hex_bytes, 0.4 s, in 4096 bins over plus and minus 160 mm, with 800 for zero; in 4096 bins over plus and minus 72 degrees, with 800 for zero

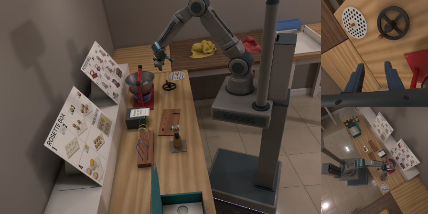R -97 812 1619, -1 83 56, -40 51 -76, 36. Base. Camera 995, -7 58 81, 99 13 0

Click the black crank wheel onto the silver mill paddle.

9448B09438B07CB3A5AC3800800800
